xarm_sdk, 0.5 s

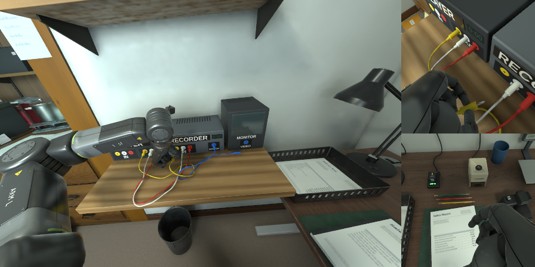R 458 -279 163, 38 42 -82, 18 -91 -38, 50, tips 15 2 125, 15 91 125, 7 43 74, -10 40 66, -21 39 60. L 435 385 54, 42 -23 -88, 25 -90 36, 0, tips 18 -36 106, 19 -57 108, 6 -45 63, -10 -43 56, -22 -42 51. Base. Head 33 22. Camera 157 50 407, 71 50 -50, 53 -84 -9
right.set_servo_cartesian([458.4, -278.7, 162.7, -155.2, -25.1, 0.3])
right.set_gripper_position(441)
right.move_thumb(15.2, 2.4, 124.7)
right.move_index(14.9, 91.0, 125.0)
right.move_middle(6.6, 43.4, 73.6)
right.move_ring(-10.0, 40.3, 66.3)
right.move_little(-21.1, 38.8, 59.8)
left.set_servo_cartesian([435.3, 385.0, 53.5, 157.7, -18.7, 23.1])
left.set_gripper_position(2)
left.move_thumb(18.3, -36.0, 105.6)
left.move_index(19.0, -57.2, 107.5)
left.move_middle(6.5, -45.4, 62.6)
left.move_ring(-10.2, -43.2, 56.0)
left.move_little(-21.8, -41.7, 51.2)
base.move(0.0, 0.0, 0.0)
head.move(32.6, 21.9)

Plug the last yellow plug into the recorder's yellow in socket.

right.set_servo_cartesian([458.8, -278.7, 162.5, -155.1, -25.1, 0.2])
right.set_gripper_position(439)
right.move_thumb(15.0, 2.7, 124.7)
right.move_index(15.4, 90.5, 124.9)
right.move_middle(6.6, 43.4, 73.7)
right.move_ring(-10.0, 40.4, 66.2)
right.move_little(-20.8, 38.7, 59.9)
left.set_servo_cartesian([455.0, 409.6, 33.7, 157.4, -16.7, 34.3])
left.set_gripper_position(0)
left.move_thumb(19.0, -42.1, 102.8)
left.move_index(20.3, -51.1, 104.3)
left.move_middle(6.5, -44.6, 63.3)
left.move_ring(-10.7, -42.8, 55.3)
left.move_little(-21.0, -40.7, 51.9)
base.move(0.2, 0.1, 0.0)
